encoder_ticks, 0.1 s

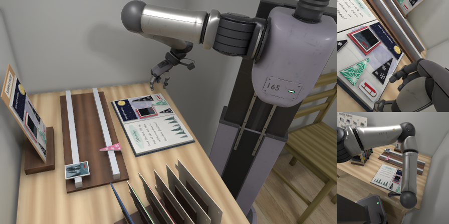R joints 99 86 -67 119 -62 97 16, -94 -406 54, 0 0 -100, 68 -73 0, 25, tips 13 14 105, 13 66 106, 5 36 62, -8 34 55. Torso joints 836. Base. Camera 764 -127 623, -77 -20 -61, -33 94 11
3176,3021,1289,3405,1340,3154,2232,25,13,14,105,13,66,106,5,36,62,-8,34,55,836,0,0,2048

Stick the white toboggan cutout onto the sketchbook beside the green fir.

3132,2957,1235,3455,1322,3238,2284,40,13,3,105,12,76,105,5,36,62,-8,34,56,836,0,0,2048
